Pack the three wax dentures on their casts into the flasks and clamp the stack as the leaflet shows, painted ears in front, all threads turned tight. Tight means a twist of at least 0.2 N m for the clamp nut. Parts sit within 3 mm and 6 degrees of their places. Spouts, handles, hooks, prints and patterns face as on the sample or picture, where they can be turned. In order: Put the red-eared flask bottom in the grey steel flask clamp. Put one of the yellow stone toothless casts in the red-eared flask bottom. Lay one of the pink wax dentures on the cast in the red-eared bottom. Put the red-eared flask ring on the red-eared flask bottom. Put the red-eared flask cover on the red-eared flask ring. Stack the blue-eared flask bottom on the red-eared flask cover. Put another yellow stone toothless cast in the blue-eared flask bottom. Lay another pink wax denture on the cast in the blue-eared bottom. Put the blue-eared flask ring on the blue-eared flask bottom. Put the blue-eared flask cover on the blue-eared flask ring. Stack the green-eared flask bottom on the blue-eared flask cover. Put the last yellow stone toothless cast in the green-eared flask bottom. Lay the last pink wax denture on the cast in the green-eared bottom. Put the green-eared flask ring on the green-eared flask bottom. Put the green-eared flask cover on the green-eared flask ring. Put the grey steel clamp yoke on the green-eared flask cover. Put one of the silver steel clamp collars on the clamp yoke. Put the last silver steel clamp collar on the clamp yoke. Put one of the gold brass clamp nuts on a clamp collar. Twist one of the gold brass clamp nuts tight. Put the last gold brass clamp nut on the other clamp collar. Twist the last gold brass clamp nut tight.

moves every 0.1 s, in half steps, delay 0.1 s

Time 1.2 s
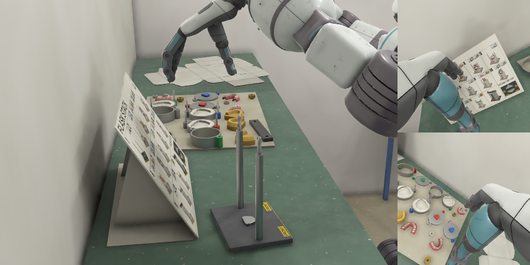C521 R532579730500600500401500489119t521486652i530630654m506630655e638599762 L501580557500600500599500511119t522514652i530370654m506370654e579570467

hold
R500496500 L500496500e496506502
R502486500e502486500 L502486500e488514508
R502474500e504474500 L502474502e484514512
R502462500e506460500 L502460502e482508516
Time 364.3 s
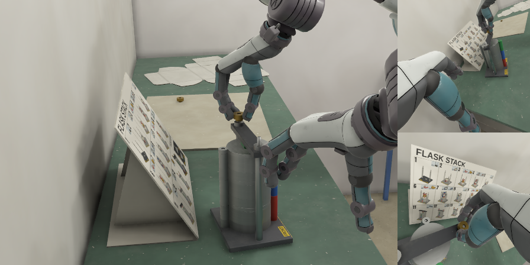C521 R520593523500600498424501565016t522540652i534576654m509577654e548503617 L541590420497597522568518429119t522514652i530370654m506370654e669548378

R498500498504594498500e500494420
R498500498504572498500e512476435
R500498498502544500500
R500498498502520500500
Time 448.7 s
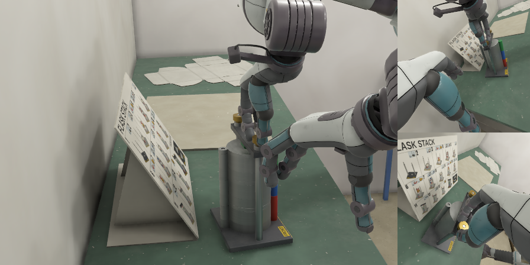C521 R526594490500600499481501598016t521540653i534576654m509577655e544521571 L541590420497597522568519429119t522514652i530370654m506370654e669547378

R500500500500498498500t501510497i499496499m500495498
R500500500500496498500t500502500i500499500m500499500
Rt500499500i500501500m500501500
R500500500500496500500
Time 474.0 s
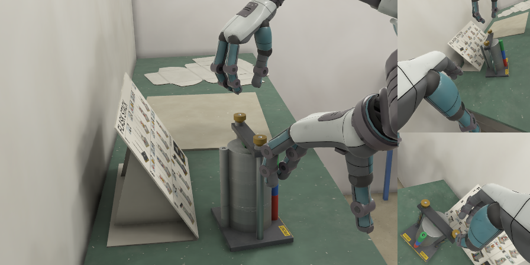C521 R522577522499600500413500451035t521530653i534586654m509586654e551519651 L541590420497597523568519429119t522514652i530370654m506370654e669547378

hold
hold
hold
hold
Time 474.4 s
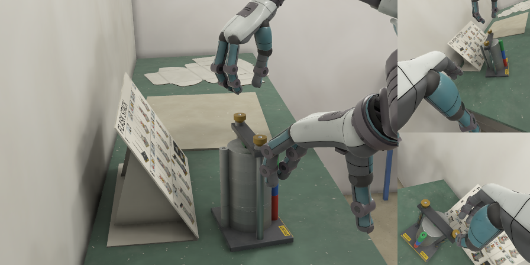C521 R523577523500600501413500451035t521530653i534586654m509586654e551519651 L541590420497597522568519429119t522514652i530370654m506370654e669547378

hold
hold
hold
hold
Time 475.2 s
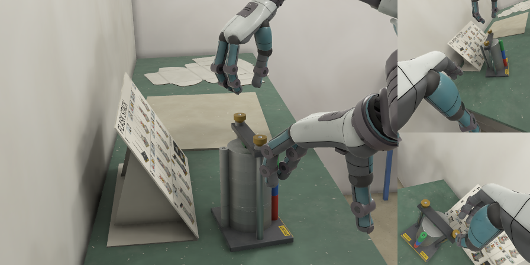C521 R523577523500600501413500451035t521530653i534586654m509586654e551519651 L541590420497597522568519429119t522514652i530370654m506370654e669547378

done
